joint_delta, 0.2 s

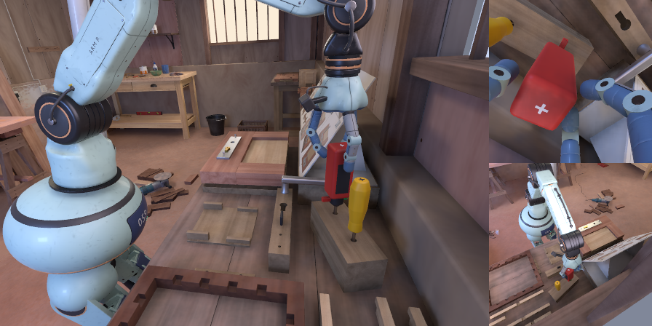R joints 18 30 74 3 68 -110, 544 -176 203, 1 0 -100, -2 100 0, 50, tips 0 -61 146, 17 10 147, -16 9 147. Torso joints 273. Base. Camera 333 -657 417, 5 91 -42, 100 -8 -6

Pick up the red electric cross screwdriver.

R499508517501474500500t500501500i501500500m500500500
